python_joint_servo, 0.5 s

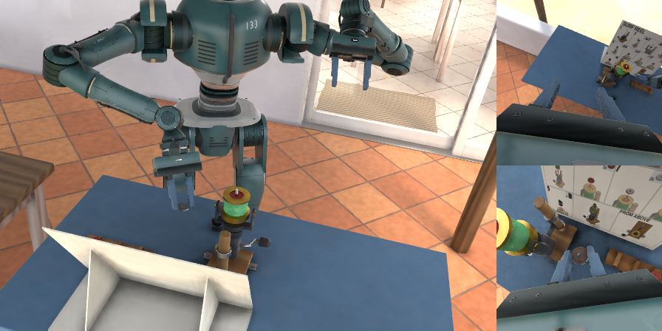R joints 88 47 -105 112 -130 58 68, 527 -163 176, 55 11 -83, 20 -98 0, 29. L joints 59 71 -17 137 -98 94 41, 398 267 435, 69 -18 -70, -25 -97 -1, 68. Torso joints 482. Base. Camera 1524 -261 970, -81 20 -56, 19 98 9
right.servo_j([1.541, 0.822, -1.831, 1.952, -2.266, 1.017, 1.179])
right.gripper.move(0.029)
left.servo_j([1.026, 1.233, -0.298, 2.393, -1.713, 1.645, 0.719])
left.gripper.move(0.068)
torso.move(0.482)
base.move(0.000, 0.000, 0.000)

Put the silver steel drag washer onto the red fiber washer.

right.servo_j([1.691, 0.631, -1.741, 1.901, -2.027, 1.102, 1.067])
right.gripper.move(0.000)
left.servo_j([1.031, 1.229, -0.299, 2.391, -1.713, 1.649, 0.719])
